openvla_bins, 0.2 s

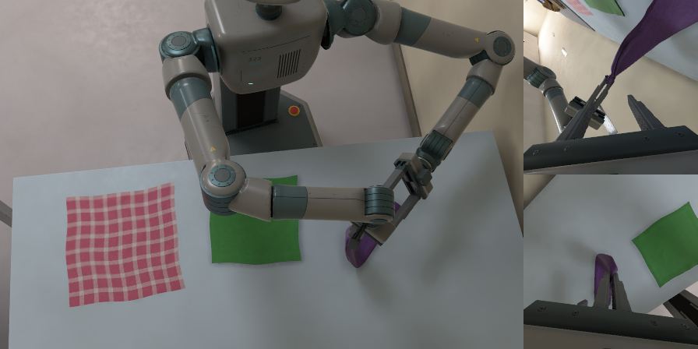R 244 155 1471, -3 34 94, -76 -62 20, 7. L 322 100 1472, -62 68 -38, 50 72 47, 80. Base. Camera 2430, 3 -34 -94

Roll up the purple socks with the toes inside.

128 128 128 128 128 128 14 123 127 144 103 168 113 159 128 128 128
